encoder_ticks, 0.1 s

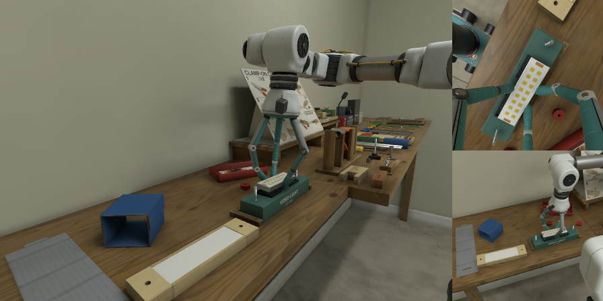R joints 99 23 -85 114 -88 91 -90, 390 48 59, 6 7 -100, 100 1 6, 35, tips 0 -31 199, 18 10 198, -17 11 198. Torso joints 289. Camera 90 526 256, 67 -71 -22, -73 -68 -3
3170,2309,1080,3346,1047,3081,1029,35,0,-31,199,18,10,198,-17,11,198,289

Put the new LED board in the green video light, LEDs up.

3169,2314,1080,3349,1047,3080,1027,19,0,-8,193,14,-3,195,-13,-4,195,289
